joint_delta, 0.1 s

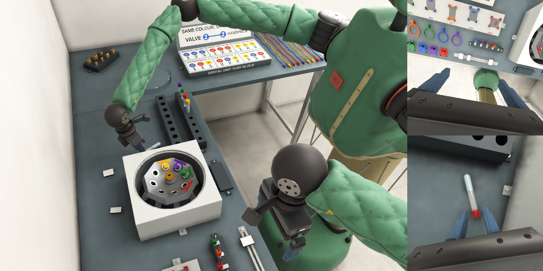R joints 98 33 -122 83 -69 75 19, 836 -209 39, -26 -3 -97, -40 91 8, 34. L joints 109 71 -94 123 103 -99 52, 609 377 350, 0 0 -100, 0 -100 0, 110. Torso joints 682. Base. Camera 853 607 947, -23 -65 -73, -95 31 2

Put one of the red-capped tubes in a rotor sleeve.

R495494490495498487496500 L500500500500500500500500 B500500500
